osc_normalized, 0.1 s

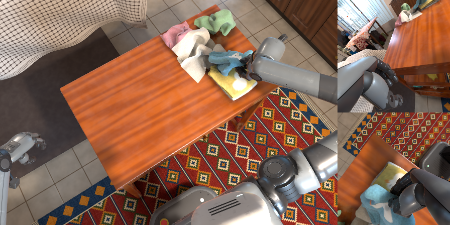R 498 -451 898, 79 1 -61, -61 -2 -79, 0, tips 18 43 121, 25 59 125, 6 58 123, -13 49 119. L 554 364 917, 1 0 -100, -62 78 -1, 29, tips 16 -24 123, 26 -69 124, 6 -70 125, -15 -70 121. Base. Camera 143 74 1834, 32 -17 -93, -50 -87 -1

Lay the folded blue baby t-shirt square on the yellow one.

[-0.003, 0.008, -0.002, 0.006, 0.013, 0.014, 1.00, 0.000, 0.000, 0.000, 0.000, 0.000, 0.000, 0.000, 0.000, 0.000, 0.000, 0.000, 0.000, 0.000, 0.000, 0.000, 0.000, 0.000, 0.000, 0.38, 0.000, 0.000, 0.000, 0.000, 0.000, 0.000, 0.000, 0.000, 0.000, 0.000, 0.000, 0.000, 0.000, 0.000, 0.000]
